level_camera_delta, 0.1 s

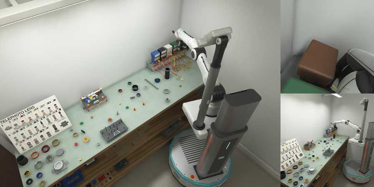R 378 1180 1774, -21 97 10, 86 14 49, 0, tips 24 53 154, 26 79 157, 9 64 89, -14 61 79, -31 60 72. Base. Camera 2110, -5 72 69, 100 7 0

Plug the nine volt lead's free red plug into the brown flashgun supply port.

R499501502501500500500t505522488i505480487m500500500r500500501l500500501 B500500500
